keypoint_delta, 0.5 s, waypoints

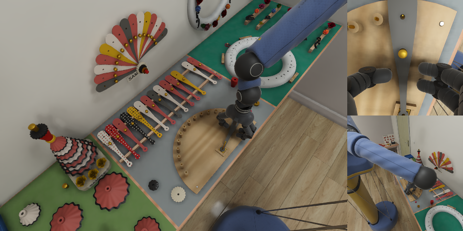R 209 805 386, -2 100 -3, 83 0 -56, 41, tips 0 -33 159, 15 30 160, -15 31 160. Base. Camera 1590, -6 86 51, 100 8 0

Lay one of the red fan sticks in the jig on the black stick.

R480446530490500490512500514t500500500i500500500m500500500 B500500500
